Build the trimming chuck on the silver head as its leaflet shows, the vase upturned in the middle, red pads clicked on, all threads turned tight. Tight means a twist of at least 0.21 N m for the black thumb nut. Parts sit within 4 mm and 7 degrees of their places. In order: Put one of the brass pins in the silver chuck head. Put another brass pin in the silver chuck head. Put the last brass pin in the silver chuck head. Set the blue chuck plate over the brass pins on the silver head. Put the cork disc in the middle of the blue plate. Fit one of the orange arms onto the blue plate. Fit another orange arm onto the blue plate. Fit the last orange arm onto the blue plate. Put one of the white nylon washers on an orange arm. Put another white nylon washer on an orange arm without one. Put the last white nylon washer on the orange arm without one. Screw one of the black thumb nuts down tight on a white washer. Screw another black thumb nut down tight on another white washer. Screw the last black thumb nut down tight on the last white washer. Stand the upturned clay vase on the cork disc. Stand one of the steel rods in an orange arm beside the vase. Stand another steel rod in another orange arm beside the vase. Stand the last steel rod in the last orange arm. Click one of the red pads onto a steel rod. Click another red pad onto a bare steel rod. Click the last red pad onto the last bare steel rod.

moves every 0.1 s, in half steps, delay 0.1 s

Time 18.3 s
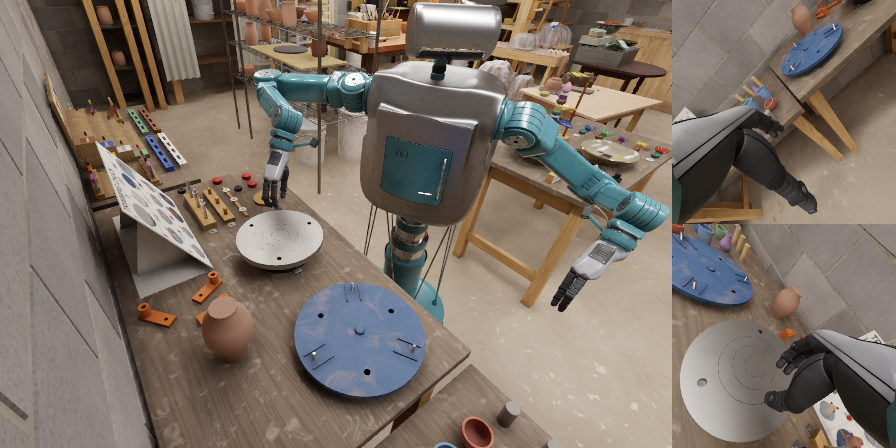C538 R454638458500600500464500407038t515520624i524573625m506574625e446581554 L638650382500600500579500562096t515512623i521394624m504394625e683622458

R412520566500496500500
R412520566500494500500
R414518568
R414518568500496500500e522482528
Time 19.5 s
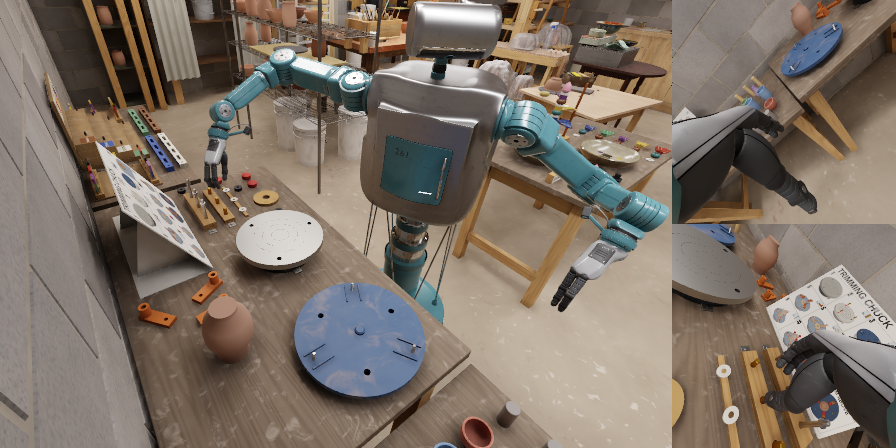C538 R400651501501600500474500403038t515520624i524573625m506574625e453577566 L638650383500600500579500562096t515512623i521394624m504394625e683622458

R431522552501496502500
R447522539501496502500
R469518525
R486512511
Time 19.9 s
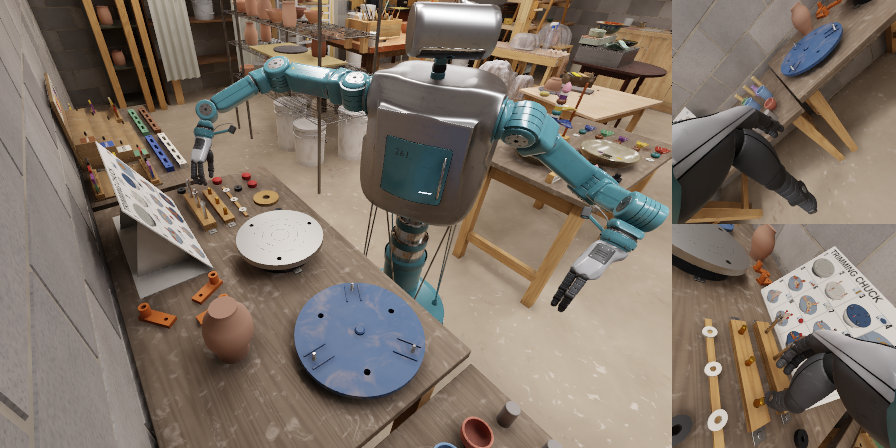C538 R387655510501600500477500403038t515520624i524573625m506574625e449581560 L637650382500600500579500562096t515512623i521394624m504394625e683622458

R497508505
R497506502
hold
hold
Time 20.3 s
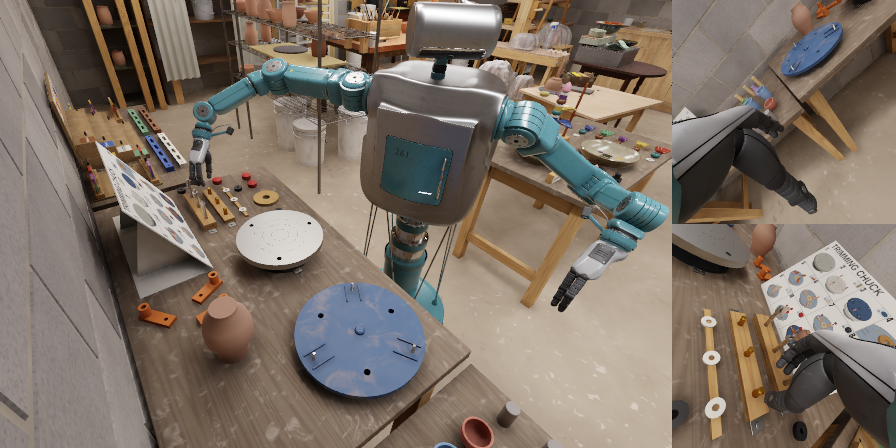C538 R385657512500600501477501403038t515520624i524573625m506574625e449582559 L638650383500600500579500562096t515512623i521394624m504394625e683622458

R500500500
hold
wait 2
R502506503t500505500i500496500m500495500
R505514506
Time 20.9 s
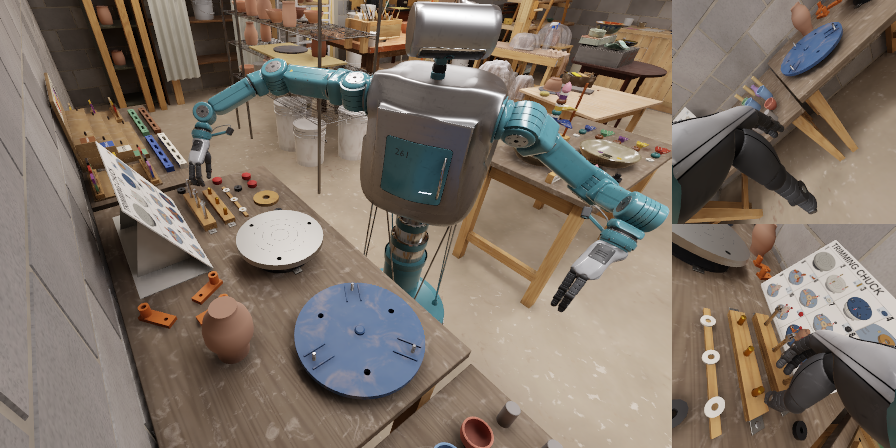C538 R385657512500600501477501403036t515521624i524573625m506573625e449582559 L638650382500600500579500562096t515512623i521394624m504394625e683622458

R505526509t500505500i500496500m500495500
R506536511498498501500t500504500i500496500m500495500
R505540506t500504500i500496500m500495500
R502536503t500504500i500496500m500495500
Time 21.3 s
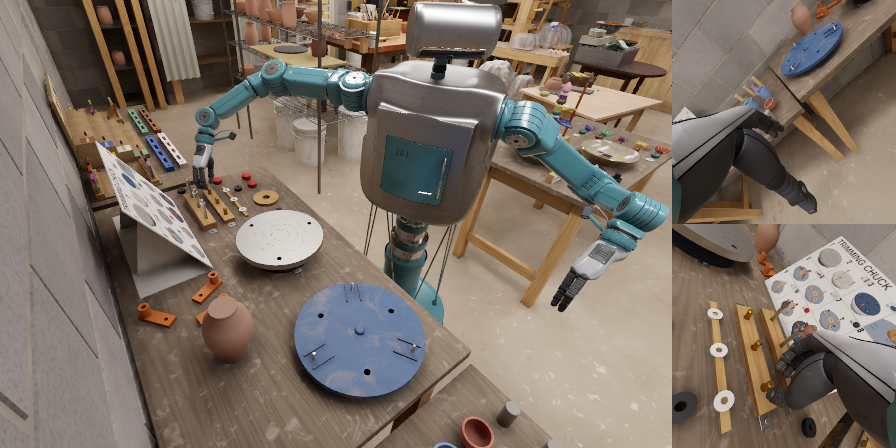C538 R387664513500600500478500403024t515527624i524567625m506566625e448583558 L637650382500600500579500562096t515512623i521394624m504394625e683622458

R500528500t500505500i500496500m500495500
R500518500t500504500i500496500m500495500
R498508501t500504500i500495500m500495500
Rt500505500i500495500m500495500
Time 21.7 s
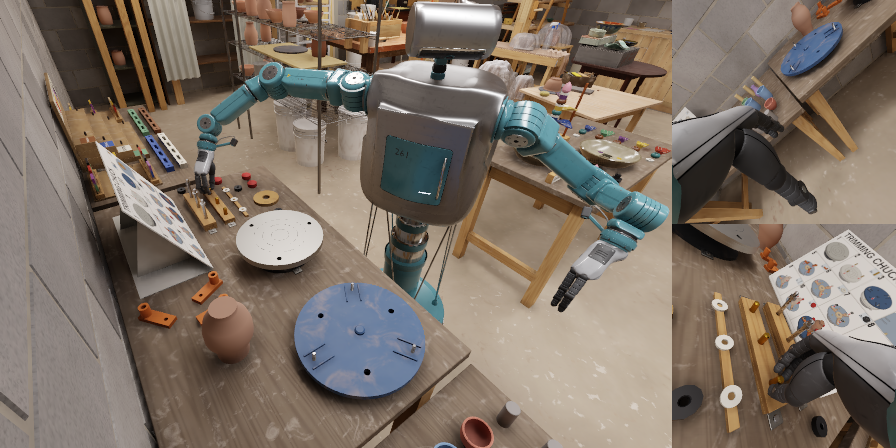C538 R387668514500600500477500403014t516532625i524562625m506560625e447584556 L637650382500600500579500562096t515512623i521394624m504394625e683622458

Ri500495500m500495500
Rt499505500i500495500m500495500
Rt499505500i500495500m500495500
Rt499500500i500495500m500500499
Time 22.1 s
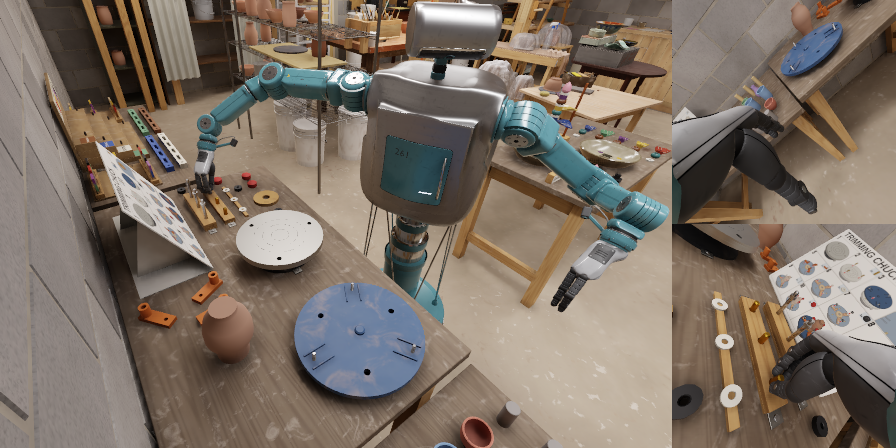C538 R387668514500600500478500403005t515536625i524557626m506555626e447584556 L638650382500600500579500562096t515512623i521394624m504394625e683622458

Rt500504498i500499499m500498498
Rt501509497i499498499m500496498
Rt501510497
R501494502i499497499
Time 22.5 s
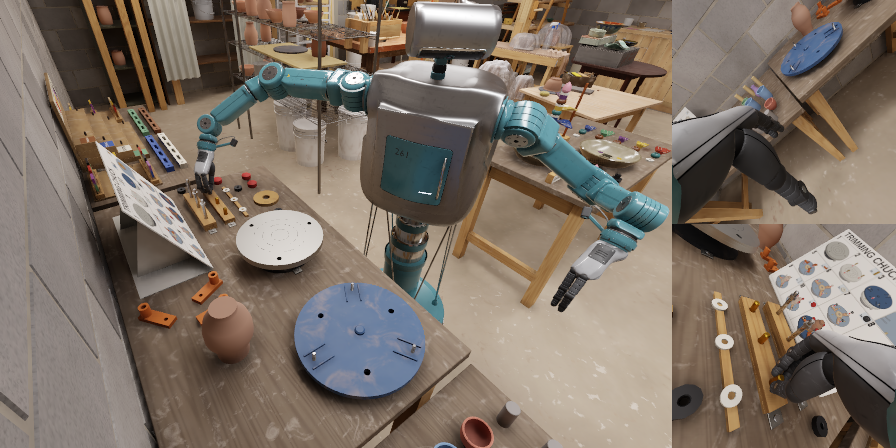C538 R387668514500600500478500403003t515537624i524557626m506554625e447584556 L637650382500600500579500562096t515512623i521394624m504394625e683622458

R500484500t501507498i499496498
R502464499m500496498
R505446496
R515438483
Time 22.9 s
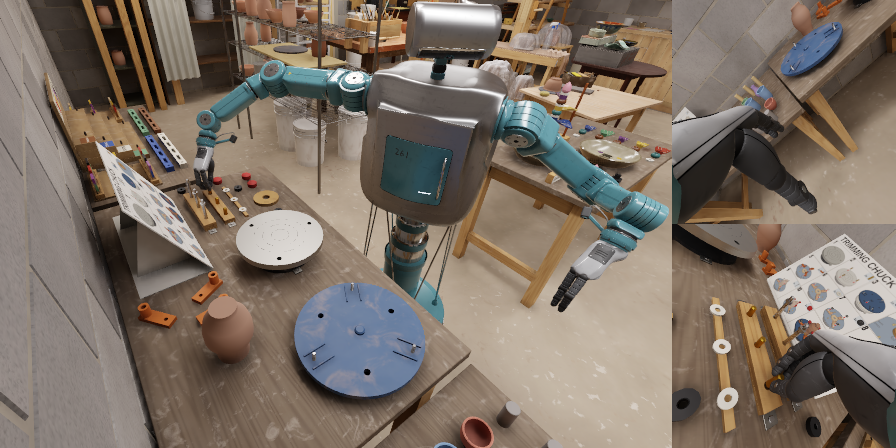C538 R387661513500600500478500403003t516537624i524557625m506554625e449582560 L637650382500600500579500562096t515512623i521394624m504394625e683622458

R525438467
R540454448e515488526
R556470433t500508497
R565482421t500509497i499495498
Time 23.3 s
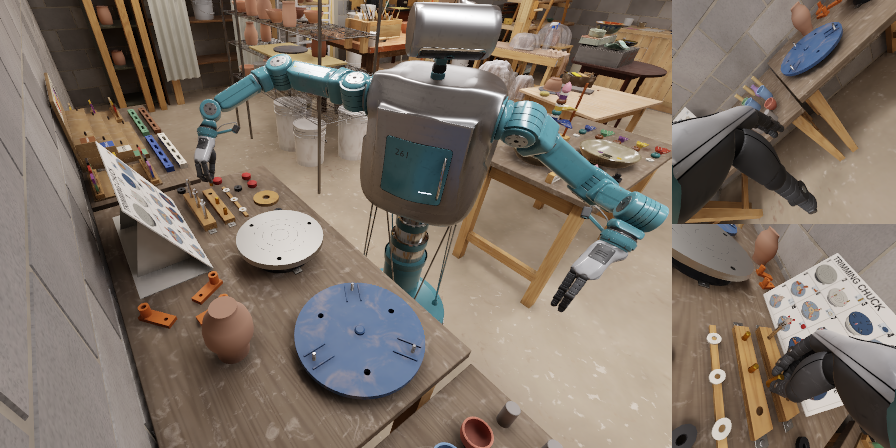C538 R395651503499600500478500403003t516537624i524557625m507554625e453578565 L638650383500600500579500562096t515512623i521394624m504394625e683622458

R570488417t501510497m499495498
R572490413
R572490413
R572490413i498494498m500497498
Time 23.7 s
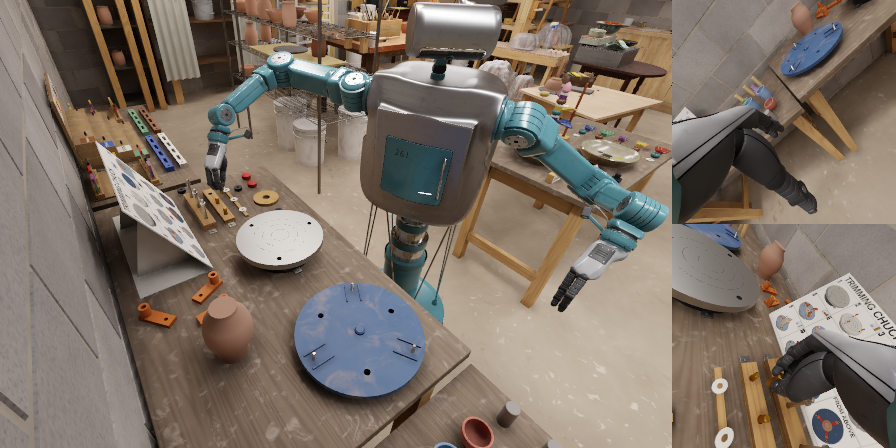C538 R410649485499600500478500403002t516538624i524557625m506553625e452577564 L638650382500600500579500562096t515512623i521394624m504394625e683622458

R570490414499502498500
R570490414
R571490416
R571492416499500498500
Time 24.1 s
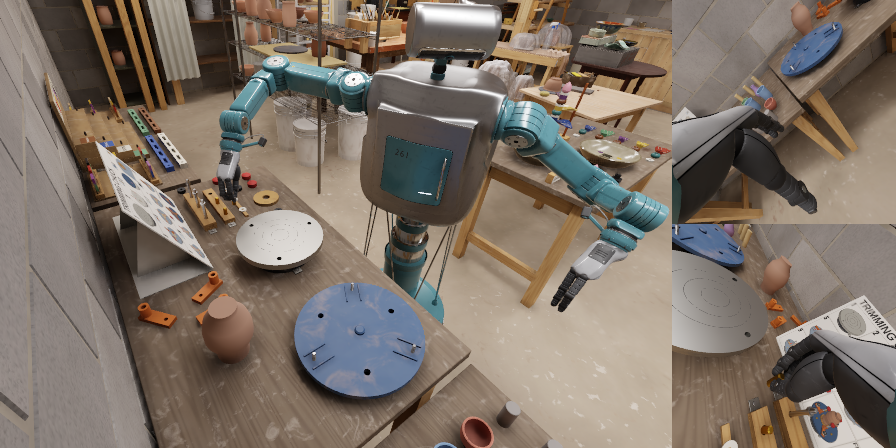C538 R425647467500600500477500403002t516538624i524557625m506553625e448580558 L637650382500600500579500562096t515512623i521394624m504394625e683622458

R567494420
R554500432
R540504448t500507497m500498499
R525506470t499506498i499494498m500499500
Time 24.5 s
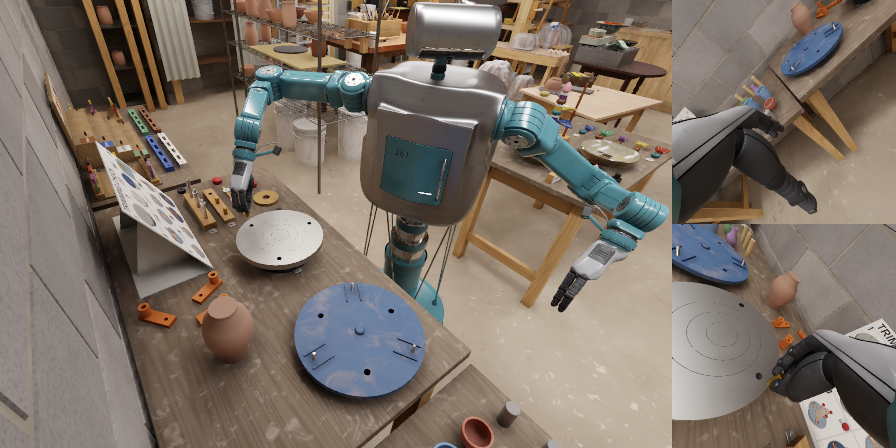C538 R437647453500600500477500403002t516538624i524557625m506553625e444585548 L637650382500600500579500562096t515512623i521394624m504394625e683622458

R511506489
R505506496
R503504498t500506498
R502502499
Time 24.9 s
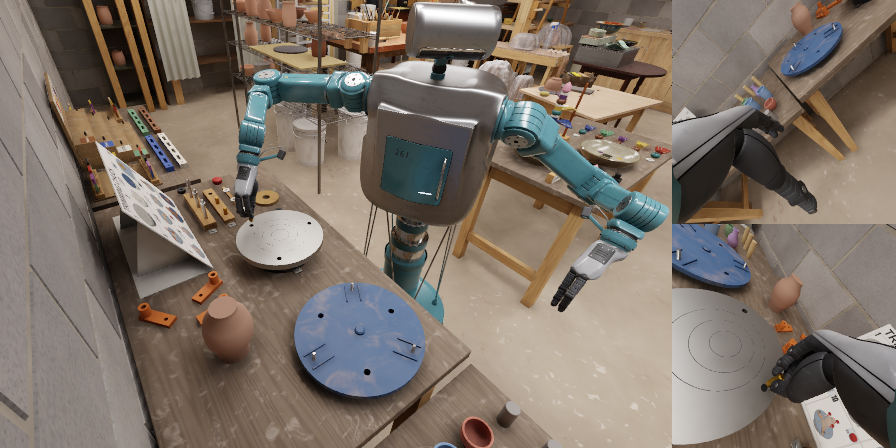C538 R438648451500600499477500403002t515538624i524557625m506553625e443587546 L637650382500600500579500562096t515512623i521394624m504394625e683622458

R500502500
hold
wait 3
R498502501
R498506501
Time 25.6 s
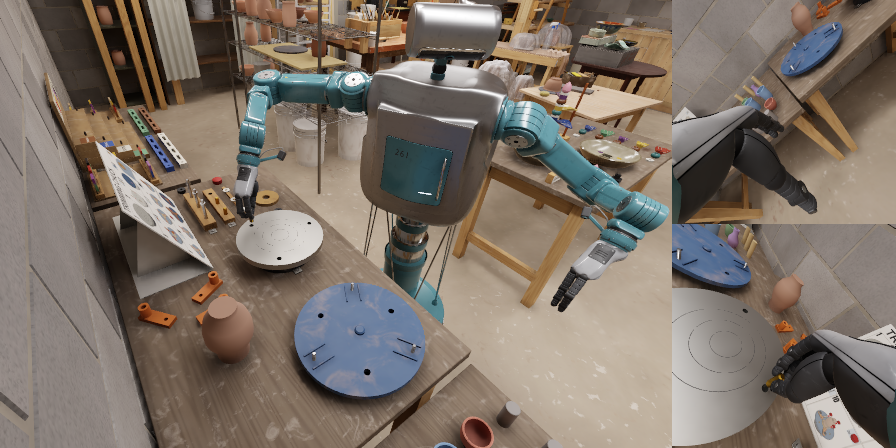C538 R438648451500600499477499403003t515537624i524557625m506553625e443587546 L638650382500600500579500562096t515512623i521394624m504394625e683622458

R497510502
R497510502
R498510501
R500510500
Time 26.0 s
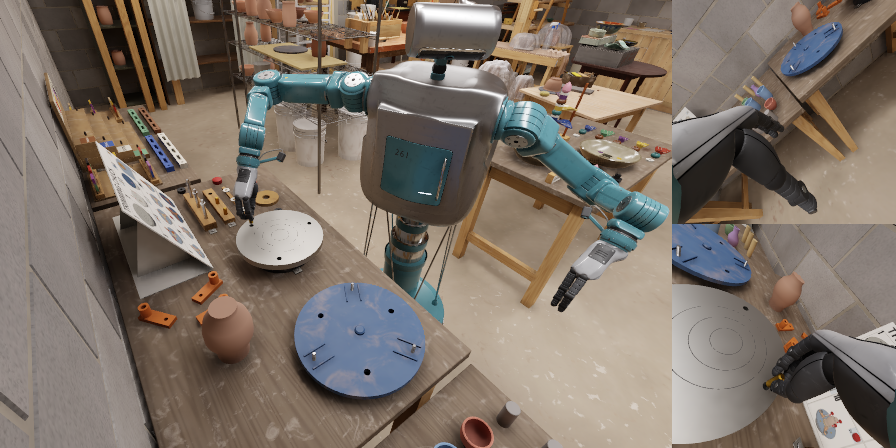C538 R438650451500600499477500403003t515537624i524557625m506553625e443587546 L637650382500600500579500562096t515512623i521394624m504394625e683622458

R500510500
R500510500
R500512500
R501512502
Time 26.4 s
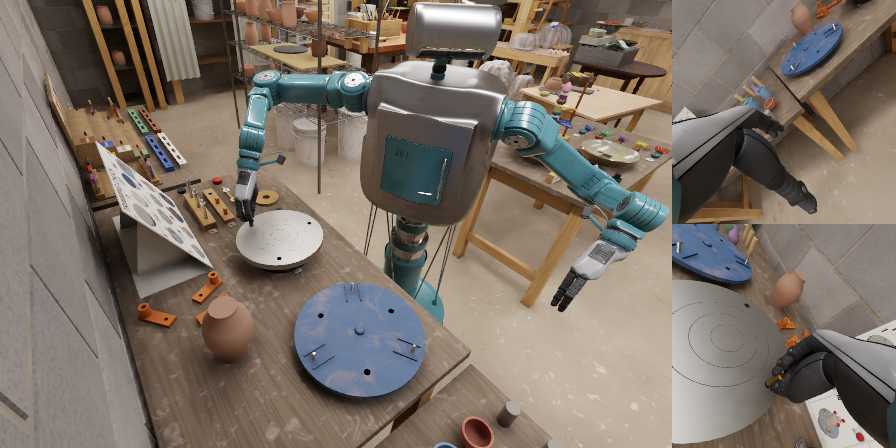C538 R438652451500600499477500403003t515537624i524557625m506553625e443588546 L638650382500600500579500562096t515512623i521394624m504394625e683622458

R501510502
R501508502
R501508502
R500506500
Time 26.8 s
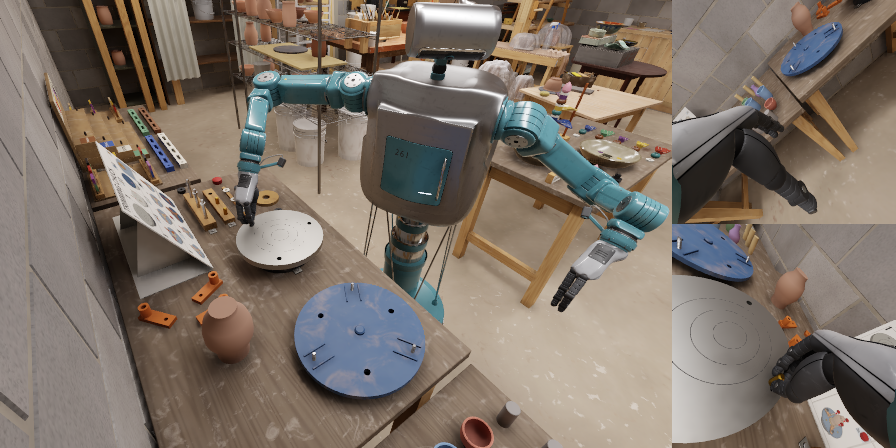C538 R438654451500600499477499403003t515537624i524557625m506553625e443588546 L638650382500600500579500562096t515512623i521394624m504394625e683622458

hold
hold
hold
Rt501503499i499497499
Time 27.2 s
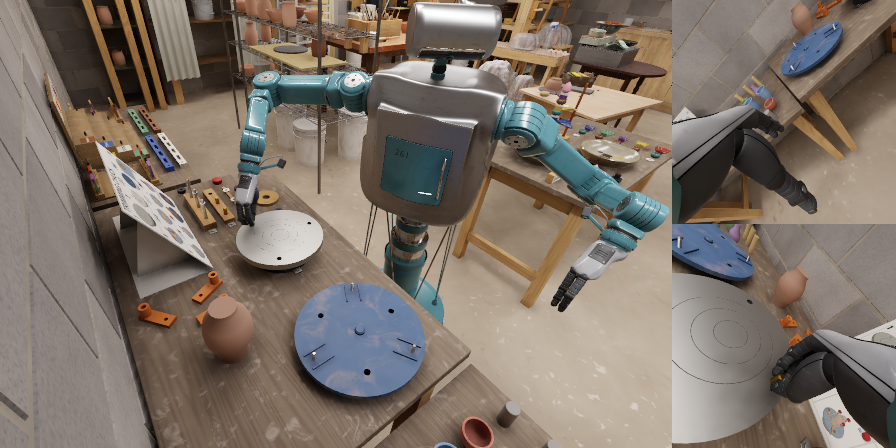C538 R438655451500600499477499403002t515537624i524557625m506553625e443588545 L638650382500600500579500562096t515512623i521394624m504394625e683622458

Rt499500500i500499500m500499500
Rt500499500i500501500m500501500
Rt500499500i500502500m500502500
Rt500498500i500503500m500503500
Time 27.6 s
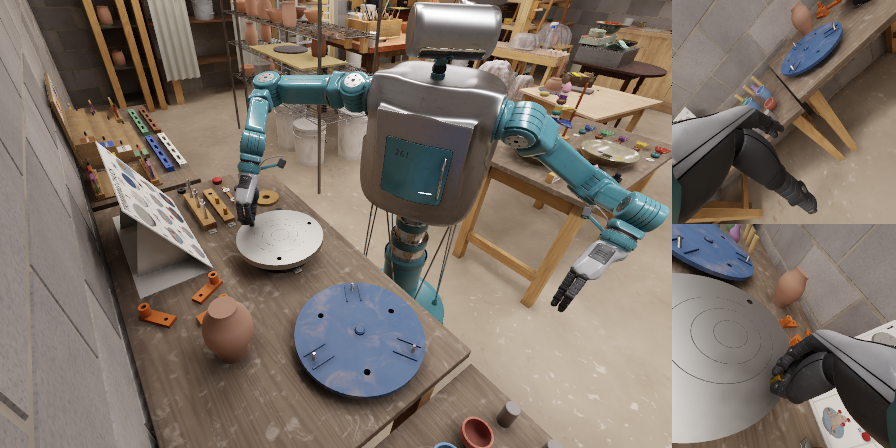C538 R438655451500600499477499403005t515536624i524558625m506554625e443588545 L638650382500600500579500562096t515512623i521394624m504394625e683622458

Rt500497500i500503500m500504500
Rt500492500i500508500m500513500
Ri500506500m500511500
Rm500507500
